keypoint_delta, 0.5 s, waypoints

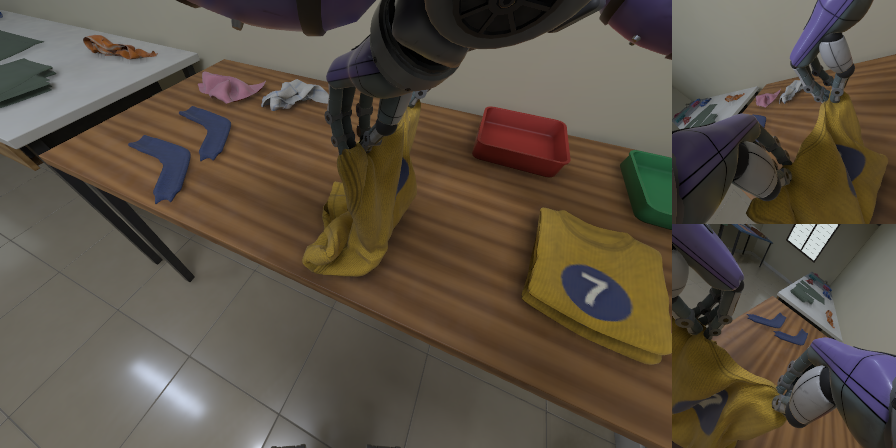R 113 193 399, -6 100 3, -91 -6 42, 0, tips 19 44 121, 22 59 126, 6 56 126, -13 50 122. L 37 193 275, -3 100 5, 44 6 -90, 0, tips 16 -49 120, 22 -61 127, 2 -55 125, -13 -50 122. Base. Head 0 52. Camera 435, 0 78 62, 100 0 0

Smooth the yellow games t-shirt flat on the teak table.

R506472522494501504496499508t502533479i496471486m499486493r500500499 L492472536499500507503498508t505471481i497529486m502513493r500499500 B500500500 E495500
